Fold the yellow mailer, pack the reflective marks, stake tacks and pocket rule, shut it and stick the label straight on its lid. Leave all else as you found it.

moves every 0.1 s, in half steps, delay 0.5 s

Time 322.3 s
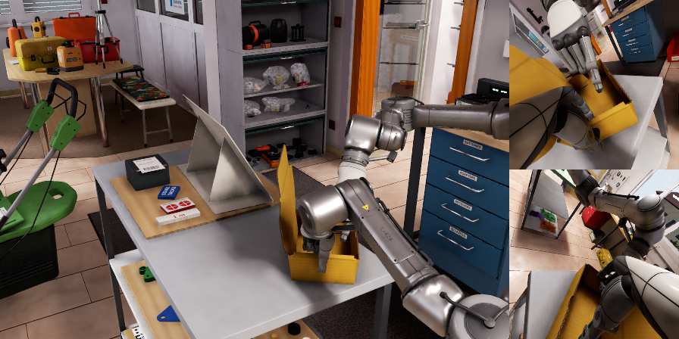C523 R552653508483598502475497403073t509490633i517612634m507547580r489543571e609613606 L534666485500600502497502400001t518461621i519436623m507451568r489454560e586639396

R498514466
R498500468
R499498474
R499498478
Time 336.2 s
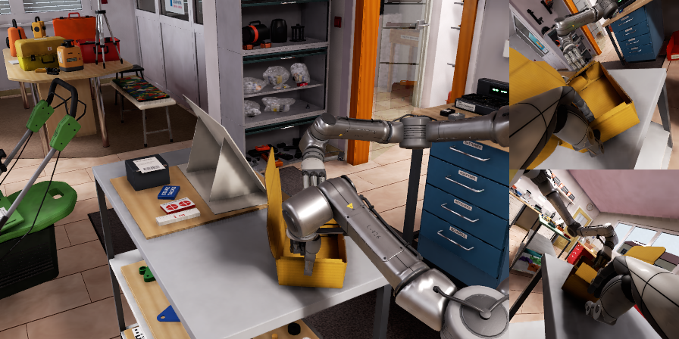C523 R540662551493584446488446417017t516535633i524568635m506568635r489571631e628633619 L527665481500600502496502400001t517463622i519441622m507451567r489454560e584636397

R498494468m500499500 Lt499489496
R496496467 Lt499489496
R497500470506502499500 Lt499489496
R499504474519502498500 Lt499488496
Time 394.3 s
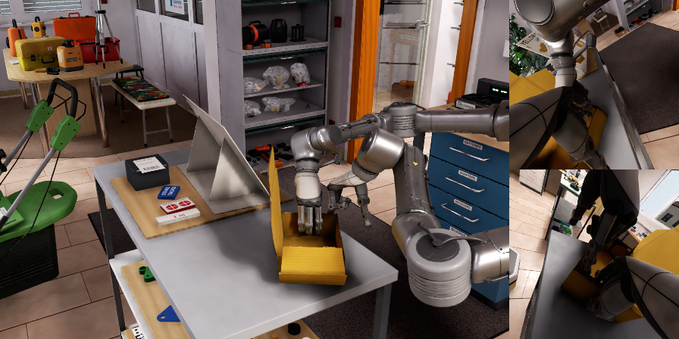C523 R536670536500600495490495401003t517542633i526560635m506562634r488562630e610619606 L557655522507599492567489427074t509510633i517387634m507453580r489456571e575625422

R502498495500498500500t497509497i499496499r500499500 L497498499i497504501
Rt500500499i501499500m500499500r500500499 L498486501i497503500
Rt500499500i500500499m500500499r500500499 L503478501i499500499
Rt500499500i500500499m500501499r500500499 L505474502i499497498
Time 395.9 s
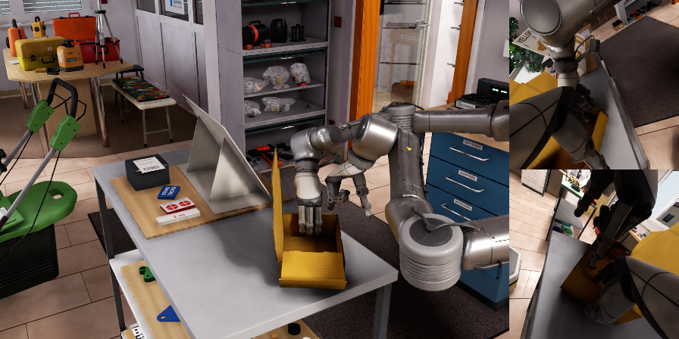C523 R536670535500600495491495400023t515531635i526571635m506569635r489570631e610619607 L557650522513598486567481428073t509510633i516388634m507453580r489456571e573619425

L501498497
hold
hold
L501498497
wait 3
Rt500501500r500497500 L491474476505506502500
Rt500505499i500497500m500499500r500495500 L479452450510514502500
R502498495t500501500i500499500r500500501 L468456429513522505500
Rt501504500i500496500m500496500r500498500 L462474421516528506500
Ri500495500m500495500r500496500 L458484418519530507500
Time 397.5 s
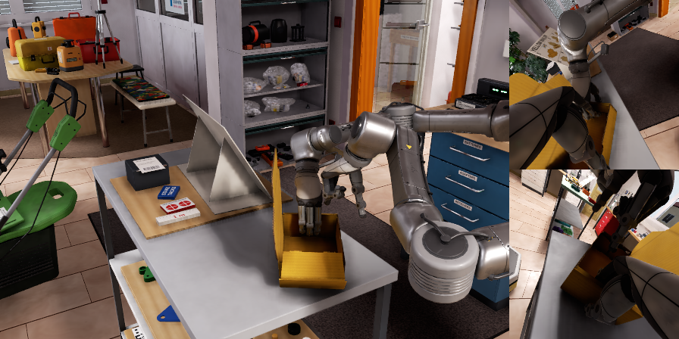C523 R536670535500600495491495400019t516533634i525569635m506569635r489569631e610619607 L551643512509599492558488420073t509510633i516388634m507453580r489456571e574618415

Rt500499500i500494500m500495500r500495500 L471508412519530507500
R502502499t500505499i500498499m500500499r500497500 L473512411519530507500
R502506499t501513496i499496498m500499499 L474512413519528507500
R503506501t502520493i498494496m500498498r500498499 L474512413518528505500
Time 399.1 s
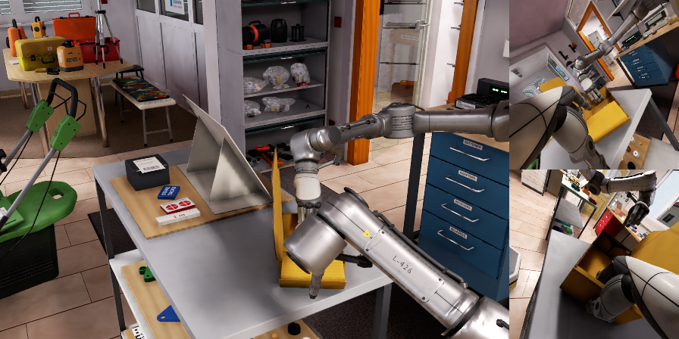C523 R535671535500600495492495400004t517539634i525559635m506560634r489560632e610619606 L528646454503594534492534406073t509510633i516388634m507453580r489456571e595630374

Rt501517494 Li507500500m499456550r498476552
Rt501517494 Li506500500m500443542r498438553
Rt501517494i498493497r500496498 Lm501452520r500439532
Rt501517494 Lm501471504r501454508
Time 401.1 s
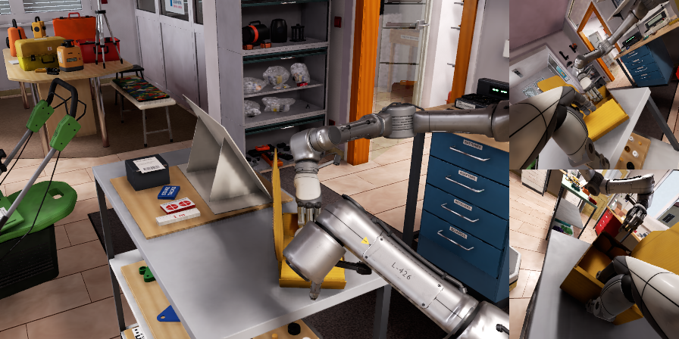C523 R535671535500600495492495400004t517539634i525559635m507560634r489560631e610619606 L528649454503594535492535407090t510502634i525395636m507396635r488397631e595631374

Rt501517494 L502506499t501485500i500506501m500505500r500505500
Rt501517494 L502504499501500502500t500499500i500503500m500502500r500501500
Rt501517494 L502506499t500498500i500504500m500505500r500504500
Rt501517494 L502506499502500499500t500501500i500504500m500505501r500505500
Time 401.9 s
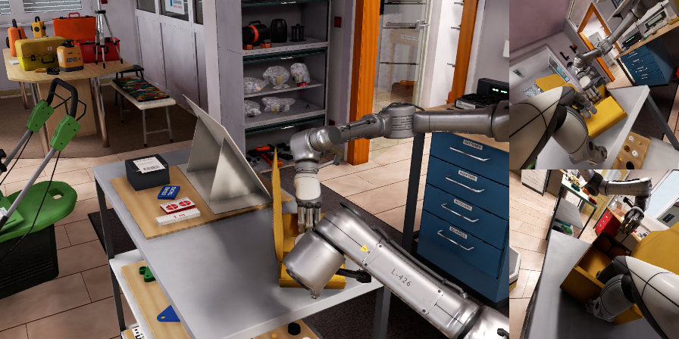C523 R535671535500600495491495400004t517539634i525559635m507560634r489560631e610619606 L528652454503593536492536407067t512488634i525406636m506405635r489405631e596632373

Rt501517494r500496498 L503506501t501496500i500505500m500505500r500505500
Rt501517494 L502506499503500501500t501496500i500505500m500505500r500504500
Rt501517494 L502506499t501496500i500505500m500505500r500505500
Rt501517494r500497499 L502506499t501496500i500505500m500504500r500504500
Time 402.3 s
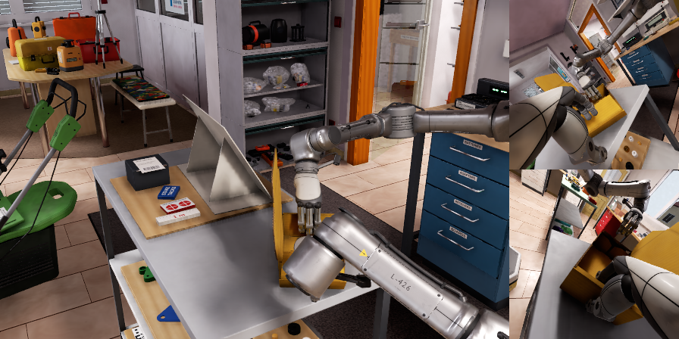C523 R535671535500600495491495400004t517539634i525559635m507560634r489560631e610619606 L528653453504593537492537408060t512487634i525411635m506411635r489411631e597633374

Rt501517494 L502506499t501496500i500505500m500505500r500505500
Rt501517494 L502504499t501496500i500505500
Rt501517494 L502504499t501496500i500505500m500505500r500505500
Rt501517494 L503506501502500499500t501496500i500504500
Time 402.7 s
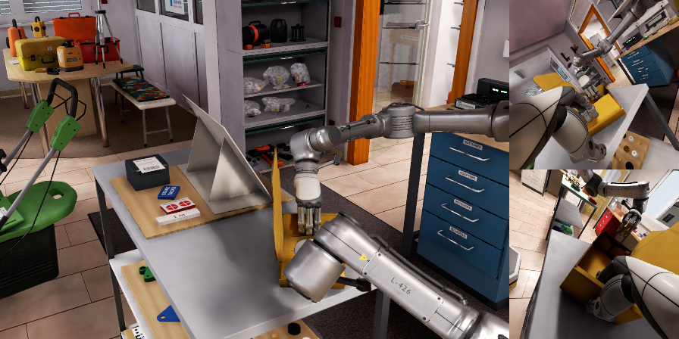C523 R535671535500600495492495400004t517539634i525559635m507560634r489560631e610619606 L528655453503592538492538408049t513483634i525417636m506418635r489417631e597634374

Rt501517494 L503508501t501496500i500505500m500505500r500505500
Rt501517494 L503510501t501496500
Rt501517494 L502522505t501496500i500503500m500503500r500503500
Rt501517494 L503542512t501496500
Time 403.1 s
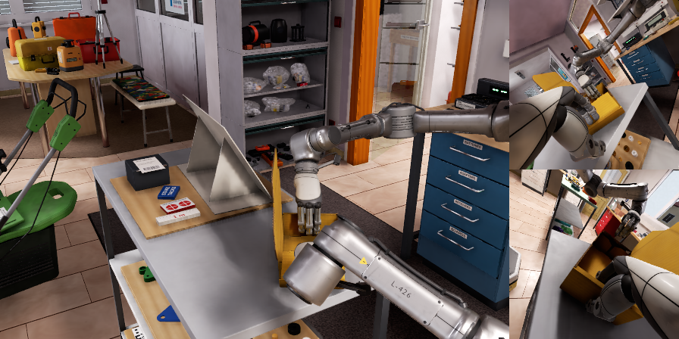C523 R535671535500600495491495400004t517539634i525559635m507560634r489560631e610619606 L528656453503592538492538408038t514478634i525423636m506423635r489423631e597635373

Rt501517494 L503540521504500500500t500499500i500502500
Rt501517494 L504514533511500499500t500492498i500506498m500503499
Rt501517494 L505490540522500499500t500499500i501500500m501500500
Rt501517494 L505482540530498497500t500496499i500502499m500501499
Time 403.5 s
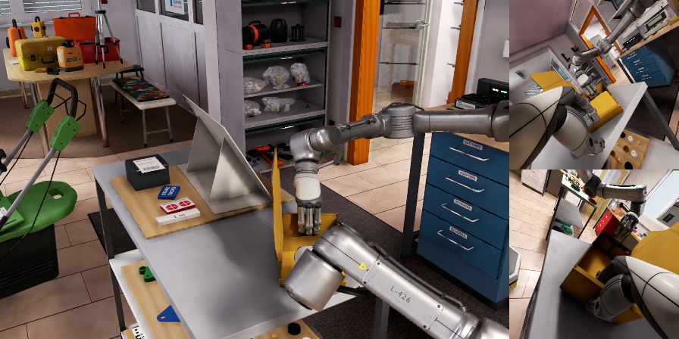C523 R535671535500600495491495400004t517539634i525559635m507560634r489560631e610619606 L528659453504592539492539408029t515473634i525428636m506428635r489428631e598636374

Rt501517494 L505482535531500497500t500502501i500497501m500498501
Rt501517494 L504484533528500498500
Rt501517494 L505484531520500500500
Rt501517494 L505486526511500499500i500499500
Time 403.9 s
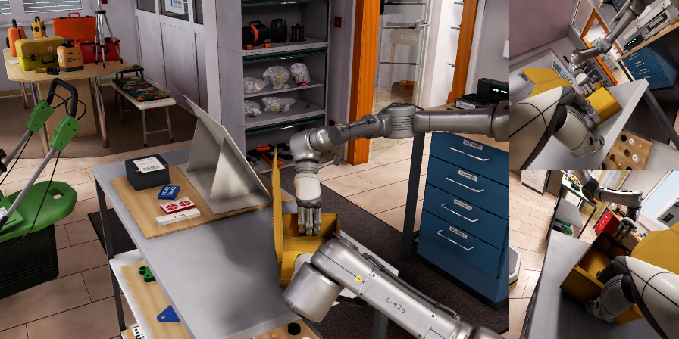C523 R535671535500600495491495400004t517539634i525559635m507560634r489560631e610619606 L528664459504590544492544411020t516468633i525433635m506430635r489429631e598641376

Rt501517494 L504486524
Rt501517494 L504488529i500498500e490494511
Rt501517494 L506492532
Rt501517494 L504496533
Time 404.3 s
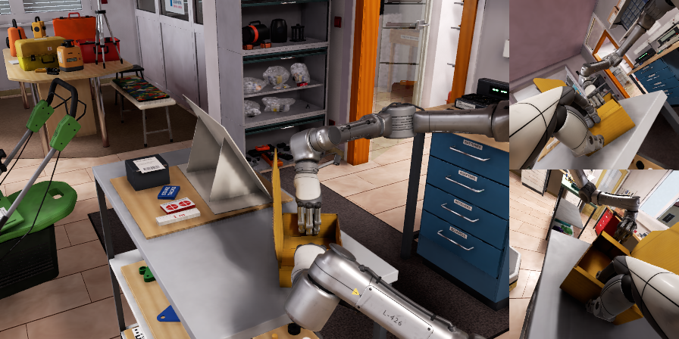C523 R535671535500600495491495400004t517539634i525559635m507560634r489560631e610619606 L529660467505579562493562422022t515469634i525431635m506430635r489429631e599648380

Rt501517494 L503500531494500501500
Rt501517494 L503504525479500503500
Rt501517494 L504506518470500503500t500501500r500499500
Rt501517494 L503508516467498504500
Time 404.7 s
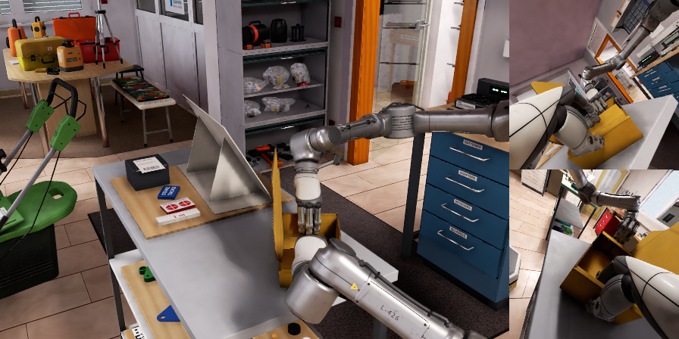C523 R535671535500600495491495400004t517539634i525559635m507560634r489560631e610619606 L530658473506577564493564424024t515469634i525429635m506429636r489429631e598649383

Rt501517494 L502510514467500504500
Rt501517494 L502508510466500502500
Rt501517494 L503508507466500502500t500499500m500501500r500502500
Rt501517494 L503508507467500504500t500494499i500502499m500502499r500506500
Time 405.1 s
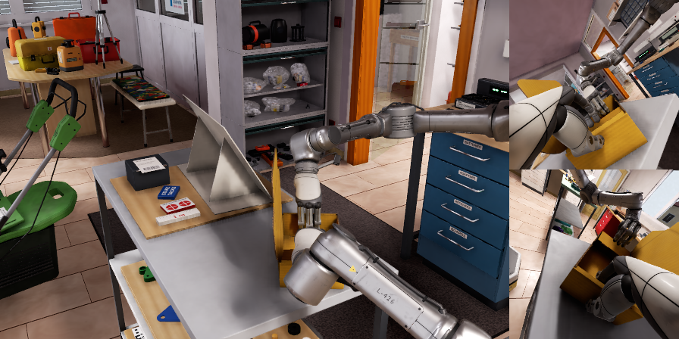C523 R535671535500600495491495400004t517539634i525559635m507560634r489560631e610619606 L530659478505583556493556418024t515469634i525429635m506429636r489429631e596647385

Rt501517494 L502508505475500503500t500493498i500503499m500502499
Rt501517494 L502504504487500501500t500494499
Rt501517494r500496498 Lt500495499i500502500m500502500r500501500
Rt501517494 Lt500495499i500503500r500502500
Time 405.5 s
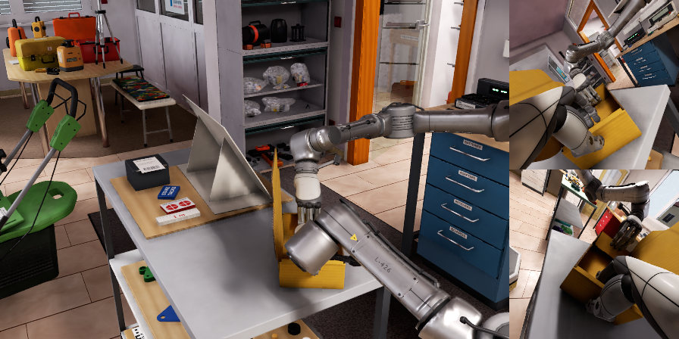C523 R535671535500600495491495400004t517539634i525559635m507560634r489560631e610619606 L530661480503594534492534406025t515470634i525429635m506429635r489428631e591639386

Rt501517494 Lt500493499m500502500
Rt501517494r500497499 Lt500494499r500502499
Rt502517494 Lt499497499i500501500m500501500
Rt502517494 Lt499499500
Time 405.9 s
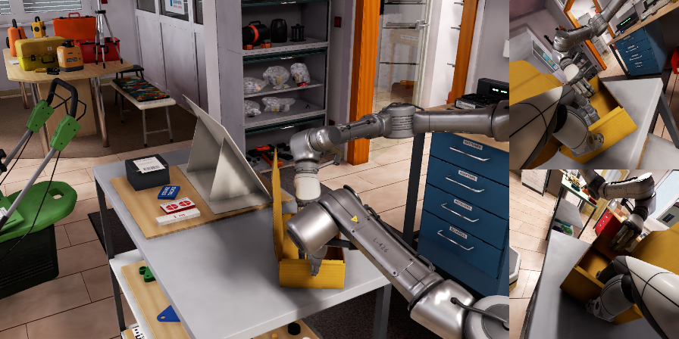C523 R535671535500600495492495400004t517539634i525559635m507560634r489560631e610619606 L530663480502598520492520402019t516466633i525431634m506431634r489433631e587634388

Rt502517494 L503506501494500501500t499498500r500501500
Rt502517494 L505520502481500502500t499495499
Rt502517494 L505530502477500502500t500488496i499505498m500503499r500501500
Rt502517494 L504532500481500502500t500485495i499507498m500504499r500502499e491490513
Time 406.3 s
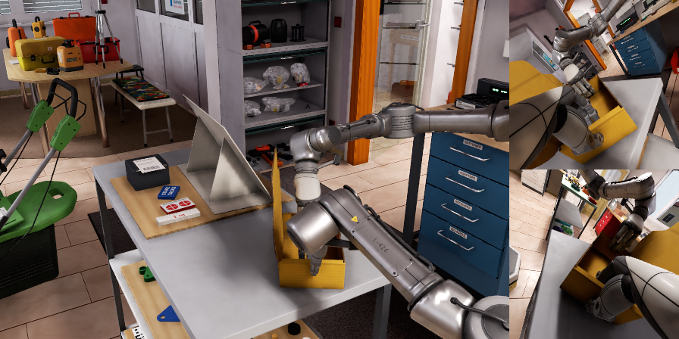C523 R535671535500600495491495400004t517539634i525559635m507560634r489560631e610619606 L530663480502598520491520402017t516465634i525432635m506432635r489434631e587634388

Rt502517494 L504526498489500501500t500485495i499508497m500505498r500503499
Rt502517494 Lt499487496i499507498r500502500
Rt502517494 Lt499488496i499507498m500503499r500501500
Rt502517494 Lt499487496r500501500
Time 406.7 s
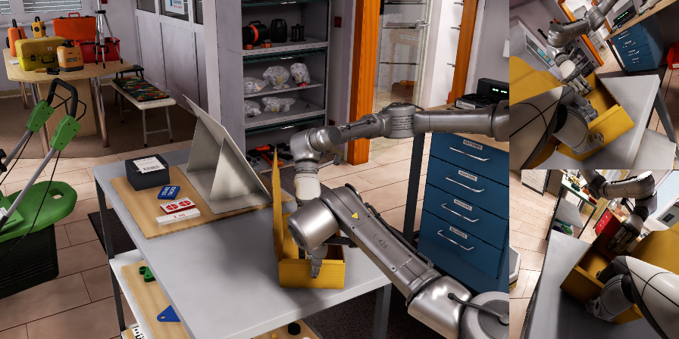C523 R535671535500600495491495400004t517539634i525559635m507560634r489560631e610619606 L530665480501599512491512401016t516465634i525433635m506433635r489434631e587633389

Rt502517494 Lt499486496i499507498m500503499r500502499
Rt502517494 Lt498485495
Rt501509497i499497499m500498499r500498499 L503512503t498484495i499508498m500503499
Rt500499500i500499500m500499500r500499500 L503510503t498484494i499508497m500504499
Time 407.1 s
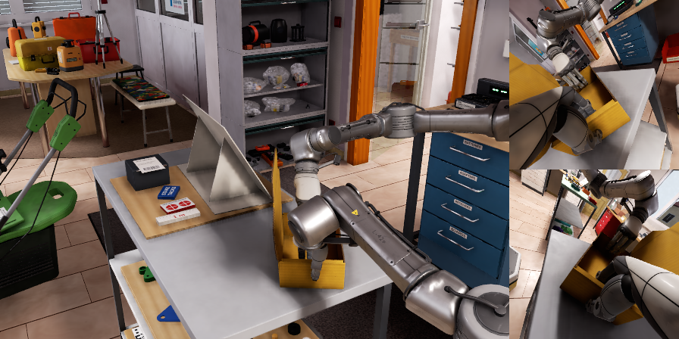C523 R535671535500600495491495400004t517539634i525559635m507560634r489560631e610619606 L530667479500600505491505401006t517459631i524437633m506436633r489436631e585631390

R502502499i500501500m500501500r500501500 L503508503t498483493i499509496
L503508503t498482493i499510496m499504498r500502499
R503500501 L505506502t498480493i499512496m499506498
Ri500501500m500501500r500501500 L504502500t498479492m499507497r500503499
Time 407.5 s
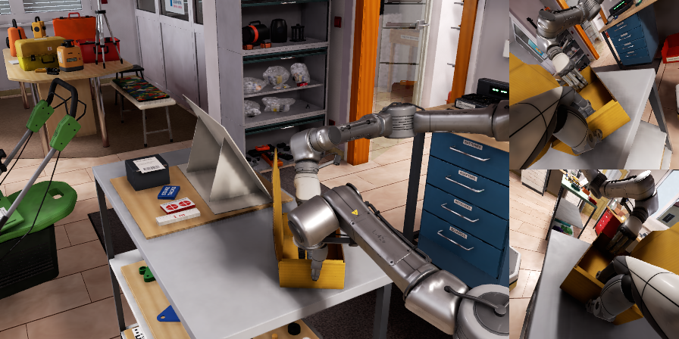C523 R535671535500600495491495400004t517539634i525559635m507560634r489560631e610619606 L530667479500600505491505401005t517459632i524438633m507437633r489437630e585631390

R502498499t500498500i500504500m500503500r500503500 Lt498478491i498513495
Rt499493500i500510500m500507501r500509500 Lt498476490i498515494m500509496
Rt499492500m500507501 Lt498476489r500504499
Rt499495500i500505500 Lt498475489i498516493
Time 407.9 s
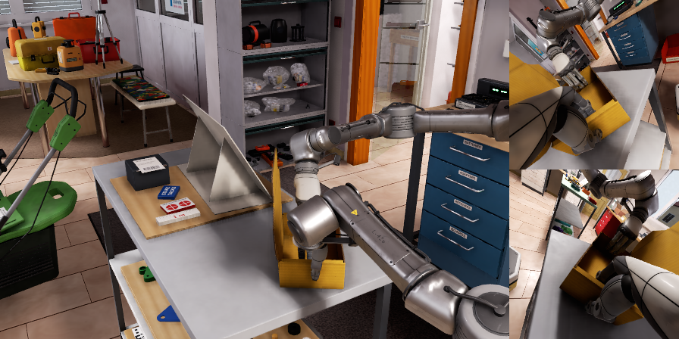C523 R535671535500600495491495400007t516537634i525560635m507561634r489561631e610619606 L530667479500600505491505401005t517458631i524438633m506437634r489437630e585630390

R503498501t500499500 Lt498474488m500509496
Rt500502500m500501500 Lt498473488i498517493r500505498
R503484501t500499500i499502500m500503500r500503500 Lt498472487i498517492m499510495
R502460499 Lt498472486i498518492
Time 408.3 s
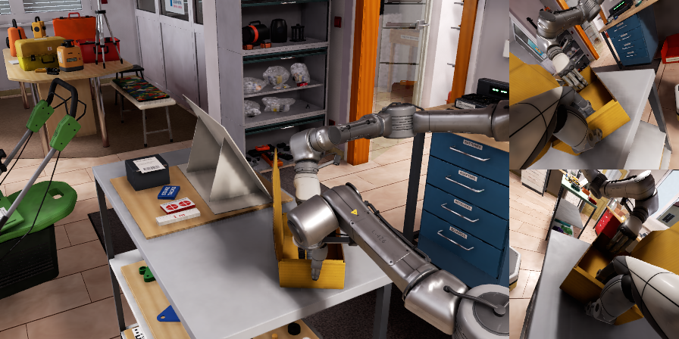C523 R535671535500600495491495400017t516533634i525567635m507566635r489566631e610619606 L530667479501600505491505401004t517458632i524438634m506438634r489437630e585630390

R502440499t500497500i500503500m500504500r500503500 Lt498471486r500505498
R503436501t499497500i500504500m500504500r500503500e490462498 Lt498470485m500511495
R505440498502502499500i500503500 Lt498470485
R508446490502506499500t499496500i500505500m500504500r500505500 Lt498470485
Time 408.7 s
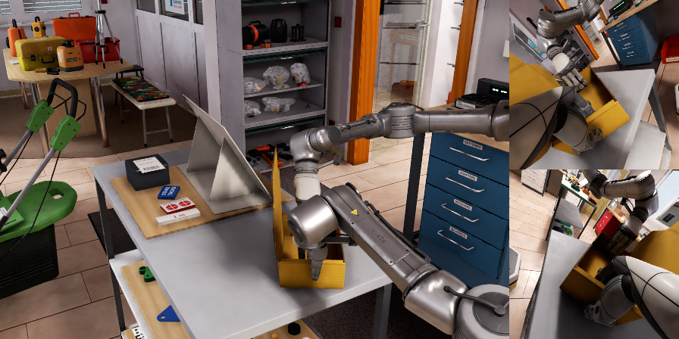C523 R535671535500600495491495400022t515531634i525570635m507569635r489570631e610619606 L530667479500600505491505401003t517458632i525439634m507438634r489438631e585630390

R514454478504514498500t500498500i500502500m500502500r500502500 Lt498470485r500506498
R520464467507524497500t499495500i500505500m500505500r500505500 Lt498470485i496518491m499511494
R528472454508532494500t500498500i500502500m500502500r500502500 Lt497470485
R531476448508534494500t499495500i500505500m500505500r500505500 Lt497470485
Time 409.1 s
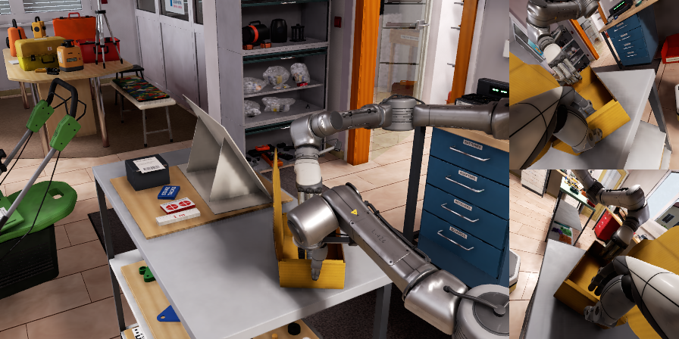C523 R535659535500600495491495400030t515528634i525574635m507574635r489574631e610613607 L530667479501600505491505401003t517458632i526439634m506438634r489438630e585630390

R531480448509536496500t500498500i500501500m500501500r500501500 Lt497470485
R531480448509536496500t499495500i500504500m500504500r500504500 Lt497470485
R531480448509536496500t500498500i500501500m500501500r500501500 Lt497470485r500506497
R531478448509536496500t499495500i500505500m500505500r500505500 Lt497470485
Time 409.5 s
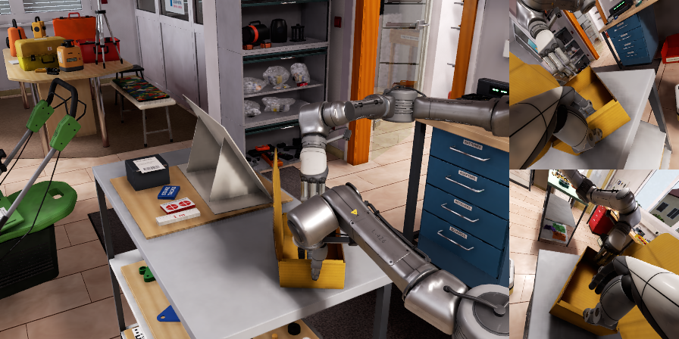C523 R539650529502600499478500402038t514524634i525578635m507578635r489578631e610606608 L530667479500600505491505401003t517458632i526439634m507438634r489438631e585630390

R531478448508536494500t500499500i500502500m500502500r500502500 Lt496470485
R533480447508536494500t499496500i500505500m500505500r500505500 Lt496470485
R531480448509536496500t500499500i500501500m500501500r500501500 Lt496470486
R531478448509536496500t499495500i500504500m500504500r500504500e471470452 Lt496470486
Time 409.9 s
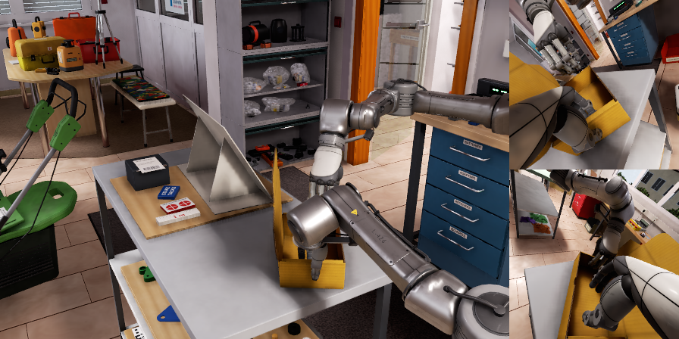C523 R545646519506600505454508412045t514520634i525582635m507581636r489582631e608600607 L530667479500600505491505401003t517458632i526439634m506438634r489438631e585630390

R524484461507528497500t499493500i500506500m500507500r500507500e477474460 Lt496471486
R513492481504514498500t499492500i500507500m500508500r500508500 Lt495471486
Ri500505500 Lt495471486
Rr500502500 Lt495471486
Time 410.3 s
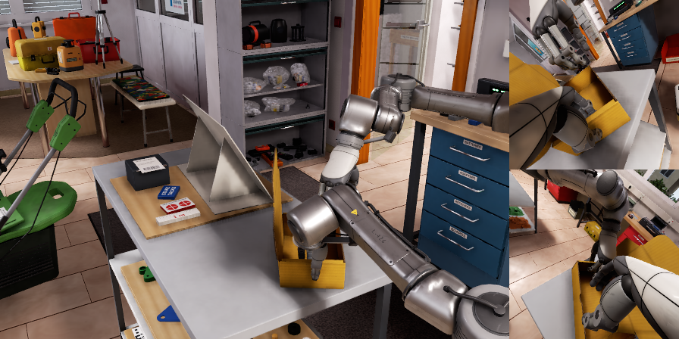C523 R552642508512599510432515428053t513517634i525586635m507586636r489586631e604595601 L530667479501600505491505401003t517458632i526439634m506438634r489438630e585630390

Lt495471486
Lt495471486
Lt495471486
R502498504 Lt495471486
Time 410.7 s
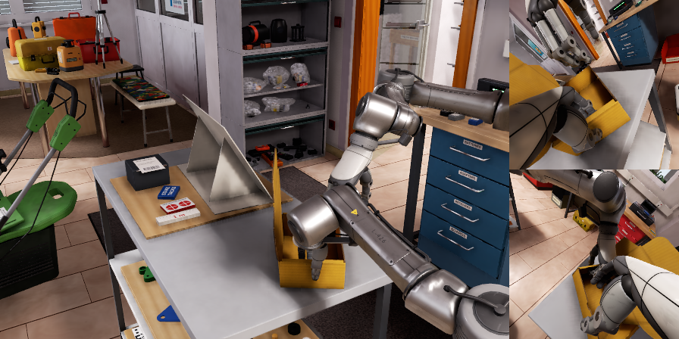C523 R555639501515598512422520441067t512509634i525592635m507593636r489593631e600590594 L530667479501600505491505401003t517458632i526439634m506438634r489438630e585630390

Lt495471486
Lt495471486
Lt495471486
Lt495471486m500511494
Lt495471486
Rt500498500i499503501m499494498r500499500 Lt495471486i496519491r501506497
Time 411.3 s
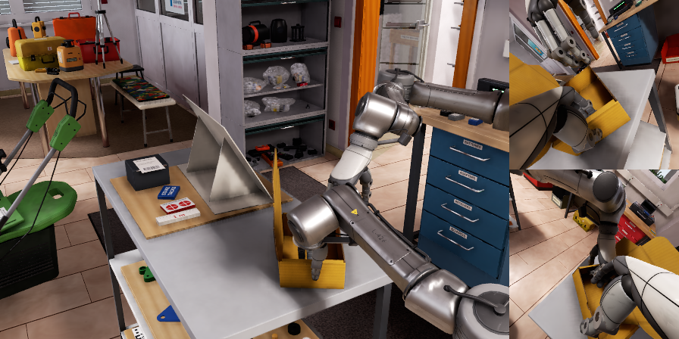C523 R555639501515598512422520441069t512508634i525593635m507594636r489594631e600590594 L530667479501600505491505401003t517458632i526439634m506438634r489438630e585630390

Rt499493501i497509501m498476489r499483496 Lt495471486
Rt498487500i494515500m499461470r499457477 Lt495471486
Rt498485499i493515498m500461457r500454455 Lt495470485i492517492
Rt498489498i494509498m502477458r502467450 L504504500500500500500t496469485
Rr502489466 Lt496470485
Lt496470486
Rm500500496r500500494 Lt496470486m498511494
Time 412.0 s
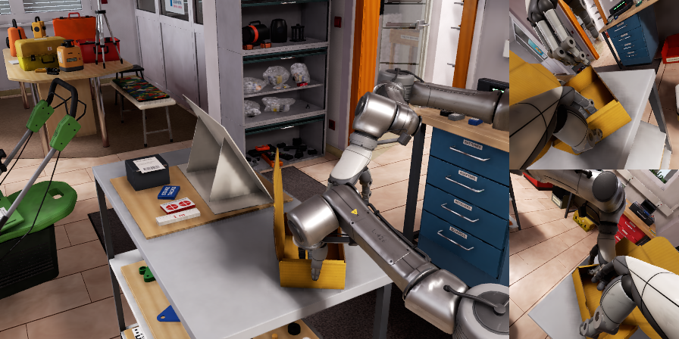C523 R555639502516598512422520441069t511503635i523600637m505578629r488584629e600590594 L530667479501600505492505400003t517459632i530441633m508439634r490438630e585630390

R503502497r500501496 Lt496470486
R499514470 Lt496470486
R496530443 Lt496470486
R495544432r500500499 L502504499t496470486
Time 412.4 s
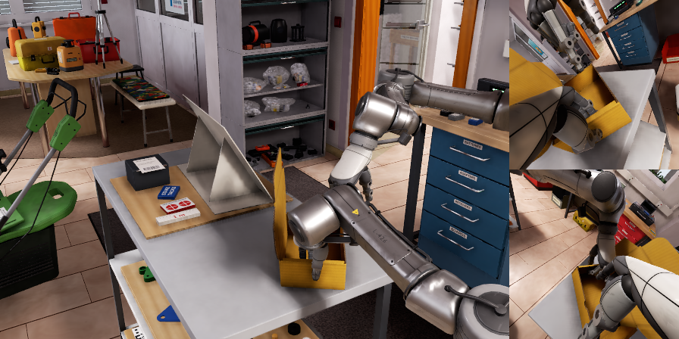C523 R555639501515598512422520441073t509490633i516612634m507547583r489542577e600590594 L531667479500600505492505400003t517458632i527440634m508439634r490438630e586630390

R498548442 Lt496470486
R500532467 Lt496470486i494518491
Lt496470486
Lt496470486
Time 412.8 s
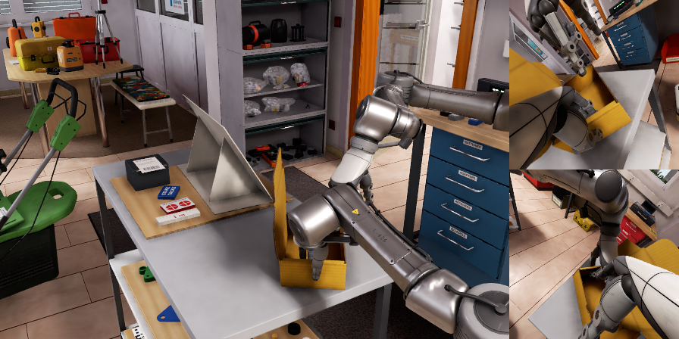C523 R555641497516598512422520440073t509490633i516612634m507547580r489543572e599591592 L531667479500600505491505400003t517458632i527440634m507439634r490438630e586630390

Lt496471486m500512494
Lt496470486i503520491m500511494r500502499
Lt495470486
R500500504500496500500 Lt495470485m499510494
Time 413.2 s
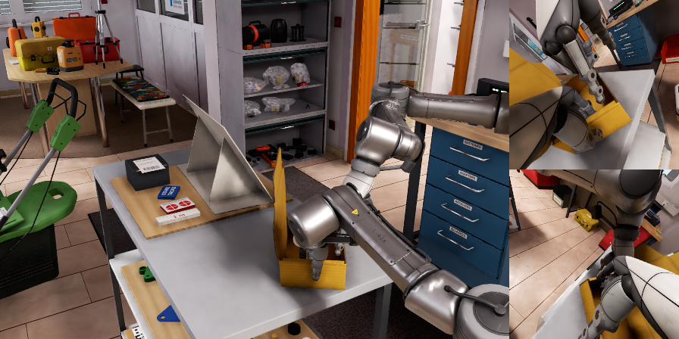C523 R554649487516598512422520441073t509490633i516612634m507547580r489543571e594596582 L531667479501600505491505401003t517458632i522439634m506438634r490438630e585630390

R498504510500490500500 Lt495469485i492517492
R498506514500484500500 L503504501t496468485i491514493
R496506515500482500500 Lt496468484
R497504512500486500500 Lt496469485i497517492
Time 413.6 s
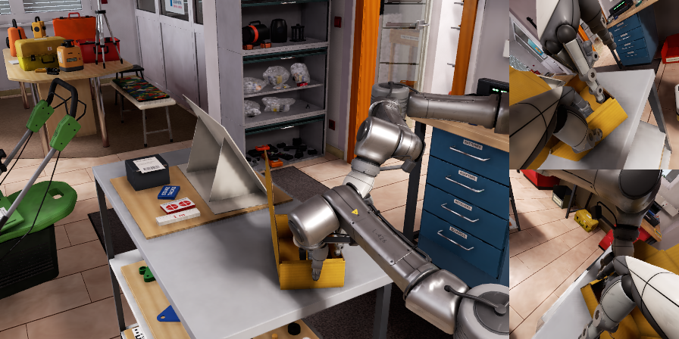C523 R554649487516598512422520441073t509490633i516612634m507547580r489543571e594597582 L530667479501600505492505400003t517458632i526439634m507440633r490441629e586630390

R499502507 Lt496469485
Lt496469485i499518491
Lt495469485
Lt495469485
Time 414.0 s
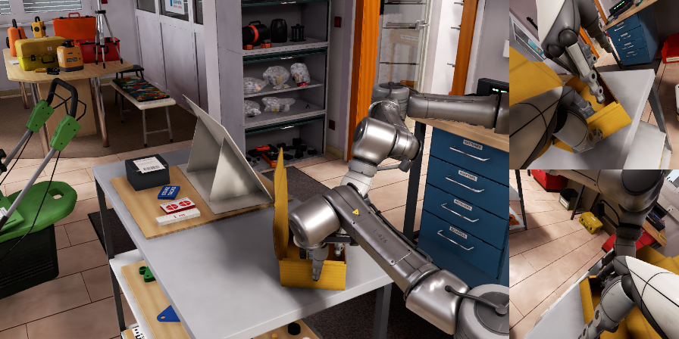C523 R553650489514598513427520434073t509490633i516612634m507547580r489543571e594597583 L531667479500600505491505400003t517459632i523440634m507439634r490438630e586630390

R504500498500506500500 Lt495469485
R507500492500514500500 Lt495469485
R508500488500518500500 Lt495469485
R509500485500520500500 Lt495469485
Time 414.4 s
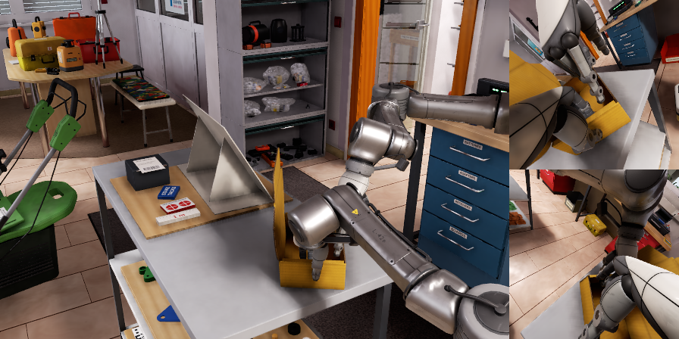C523 R553651490514598514430520431073t509490633i516612634m507547580r489543571e595598584 L531667479500600505491505401003t517459632i523440634m507439633r490438630e585630390

R506502489498516501500 Lt495469485
R505506496 Lt495469485
R503510501500502500500e499502498 Lt495469485
R503512501 Lt495469485
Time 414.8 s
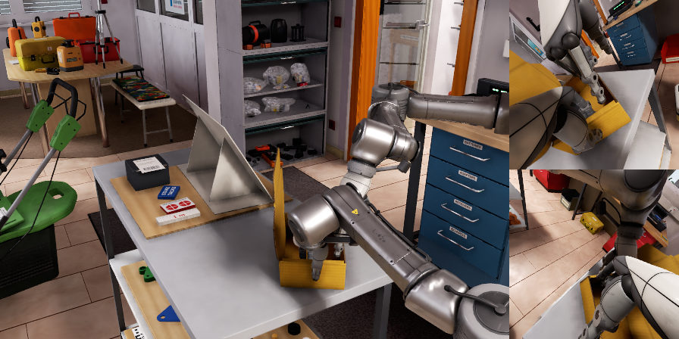C523 R554651489515598513426520436073t509490633i516612634m507547580r489543571e595598584 L531667479500600505491505401003t517459632i524440634m507439633r490438630e585630390

R501512502 Lt495469485
R502514504 Lt495469485
R502518505i501501500 Lt495469485
R502524505 Lt495469485
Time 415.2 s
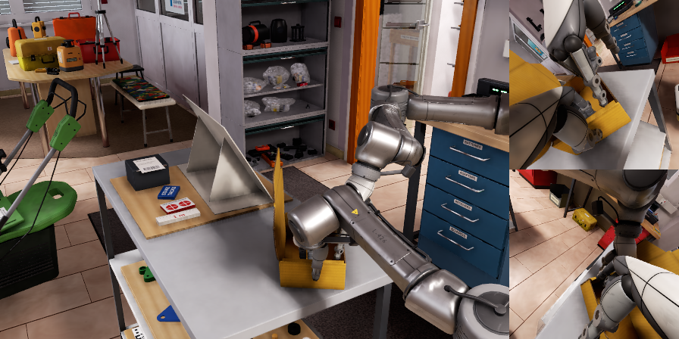C523 R554652487516598511421519443073t509490633i516612634m507547580r489543571e594599582 L531667479500600505491505401003t517459632i524440634m507439633r490438630e585630390

R502528505 Lt495469485
R501532506 L501506502t495469485
R501536506 L501508502t495469485
R501540506i502502500 L500510500t495469485i498517492m499511494
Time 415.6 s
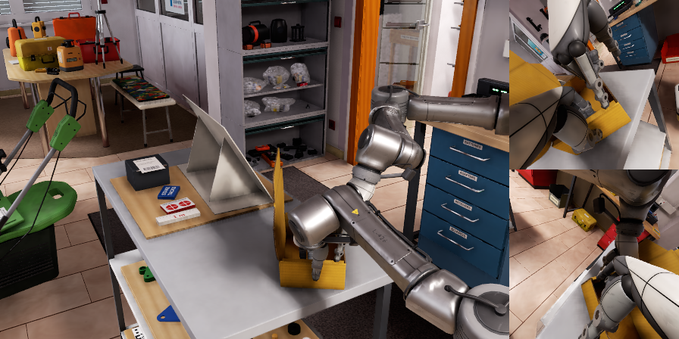C523 R554653487515598510420518442073t509490633i516612634m507547580r489543571e594599582 L531667479500600505491505401003t517459632i524440634m507439633r490438630e585630390

R501542506 Lt495469485
L501510502t495469485
Lt495469485m500512493
R498538505 Lt495469485
